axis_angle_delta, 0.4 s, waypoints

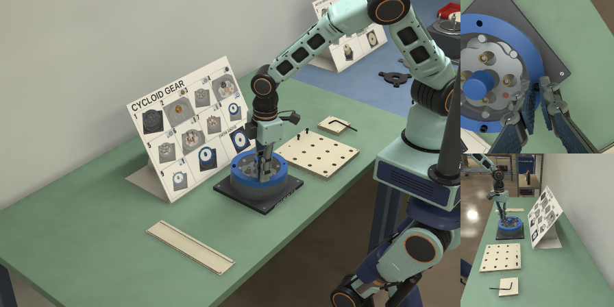R 344 327 83, 0 1 -100, -92 40 1, 8. Base. Camera -506 1442 1064, 55 -63 -55, -76 -65 0

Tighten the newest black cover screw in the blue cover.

position: 0.0 0.0 -0.1; rotation: -0.01 0.00 -1.00 44.2; gripper: 0.0
